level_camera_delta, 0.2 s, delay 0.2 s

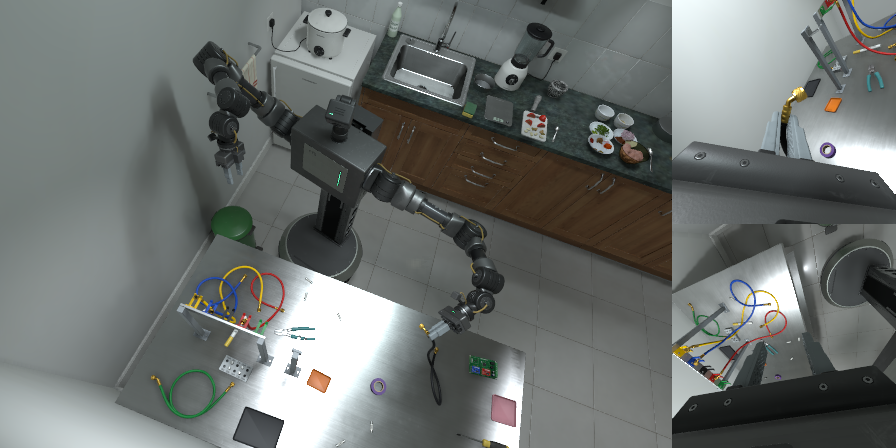R -233 1120 805, 10 95 -29, 43 22 88, 50. L 472 1201 274, -83 22 -51, -13 81 57, 10. Base. Camera 1575, 11 87 49, 99 -12 0

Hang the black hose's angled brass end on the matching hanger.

R499500500 L497378552497521531490 B500500500
